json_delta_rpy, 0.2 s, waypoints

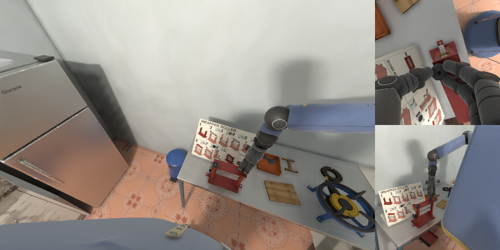R 577 -146 215, 1 0 -100, -92 39 -1, 17, tips 0 -20 176, 15 19 177, -15 20 178. Camera 133 26 879, 66 28 -70, 38 -92 0

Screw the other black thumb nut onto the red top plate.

{"arm": {"position": {"x": -0.9, "y": -1.8, "z": -1.2}, "rotation": {"roll": -0.4, "pitch": 0.8, "yaw": -44.3}, "grip": 0.02, "thumb": {"thumb_x": 0.0, "thumb_y": 30.5, "thumb_z": -15.7}, "index": {"index_x": 0.0, "index_y": -23.0, "index_z": -10.2}, "middle": {"middle_x": 0.0, "middle_y": -25.1, "middle_z": -10.3}}}
